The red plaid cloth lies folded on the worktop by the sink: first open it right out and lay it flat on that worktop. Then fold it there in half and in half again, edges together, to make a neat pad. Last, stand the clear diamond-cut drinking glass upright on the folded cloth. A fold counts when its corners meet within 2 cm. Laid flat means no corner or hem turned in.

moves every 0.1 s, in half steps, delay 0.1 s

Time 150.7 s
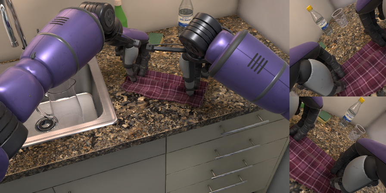C542 R532674453500600498526502597008t526564718i541597720m511600719r483571615l463569604e618637350 L482674475500600498453498412009t527436718i542401719m511401719r483430616l462431604e422595332

Rt500501499i500494500m500495500 Lt499494499i500505500m500504500
Ri500494499m500499499 Lt499495500i500505500m500504501
Ri500493499m500500499 Li500505500m500504500
Rt500509498i499497499m500496499r500500499l501500499 Lt500495500i500506500m500505500
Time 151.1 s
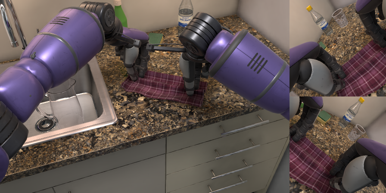C542 R532674453500600498526502597006t527563718i542591720m511598719r483571615l463569604e618637350 L482674475500600498453498412000t526431718i542406720m511406719r483430616l462431604e422595332

Rt501516496i498495498m499492498r500500495l501501496 Lt500493500i500507500m500505500
Rt502521494i498493497m499490496 Lt500497499i499502499m500505500
Rr500500495l501501496 Lt500491497i498506498m500504498r500500499l501500499
Rm500494497r500500495l501501496 Lt501482494i498509497m499507496r500499495l501500496
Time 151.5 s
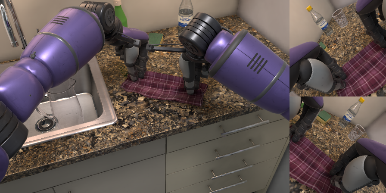C542 R532674453500600498526502597000t526569717i542591720m511592718r483571611l463570600e618637350 L482674475500600498453498412000t527432719i542409720m511409720r483430616l462431604e422595332

Rt502516495r500501495l501501496 Lt501476492i497512496m499509495r500500495l501499495
Rr500501495l500501496 Lt501475492m499510496r500500495l501499496
Ri497491497r500501495l500501496 Lr500500495l501499496
Rr499501495l500501496 Li497511496r500499495l501499496
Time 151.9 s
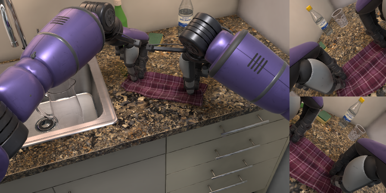C542 R532674453500600498526502597000t526570717i542591720m511592718r483571605l463571595e618637349 L482674475500600498453498412000t527432719i542411720m511410719r483429610l463430599e422595332

Rt502516495r499501495l500501496 Lr499499495l501499496
Rm499494498r499502497l500501497 Lr499499495l500499496
Rr500502498l500501498 Lr499499495l500499496
Ri498490496r500503498 Lr500499495l500499496
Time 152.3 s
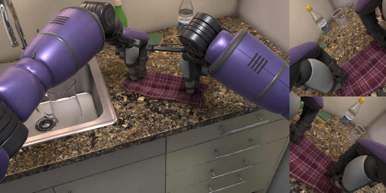C542 R532674453500600498526502597000t525570717i542591720m511592718r482573599l462573590e618637349 L482674475500600498453498412000t527432719i542411720m511410719r483429603l462429593e422595332

Rt503517494 Lr500498497l500499497
Lr500498498l500499498
Rr499501499 Lr499497498l500499499
Rt502517495
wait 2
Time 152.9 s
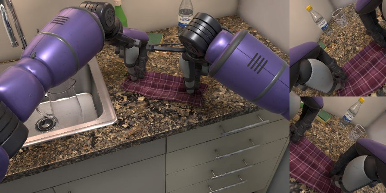C542 R532674453500600498526502597000t526570717i542591720m511592718r482575598l461573589e618637350 L482674475500600498453498412000t527432719i542411720m511410719r482425598l461427589e422595332

hold
R503502499m500494497 L497500497
R503494499 L499492497
R504486501 L500482500
R504478501 L500476500
R504474501 L502472501
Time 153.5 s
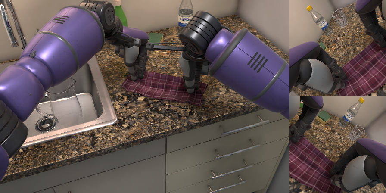C542 R532673453500600498526502597000t526571717i542591720m511592718r482575598l461573589e618637350 L482673475500600498453498412000t527431719i542411720m511410719r482425598l461427589e422595333

R502474501 L502474501
R502480501 L500478500
hold
hold
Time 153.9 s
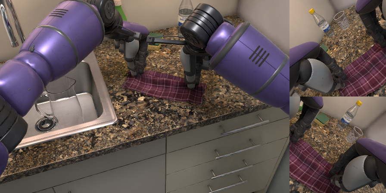C542 R533669454500600498526502597000t526571717i542591720m511592718r482575598l461573589e618635351 L482668476499600498453498412000t527431719i542410720m511410719r482425598l461427589e422593333

hold
hold
R503506503502500501500 L501504498503500499500
R504514506504500499500 L501512498505500498500
